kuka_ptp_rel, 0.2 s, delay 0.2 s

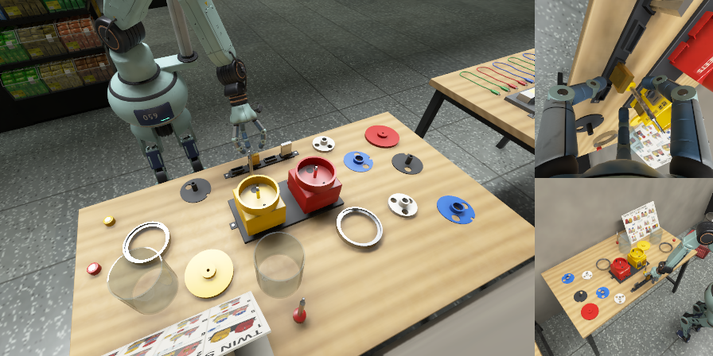R joints -40 39 114 -97 23 133, 443 294 90, 50 0 -87, 87 0 50, 57, tips 0 -36 147, 32 18 147, -32 18 147. Torso joints 291. Base. Camera 1110 97 718, -61 23 -76, 39 92 -3

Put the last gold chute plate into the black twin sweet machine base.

PTP_REL {A1 0.08, A2 1.57, A3 -0.46, A4 -2.61, A5 0.14, A6 2.76}
GRIP(57.8)
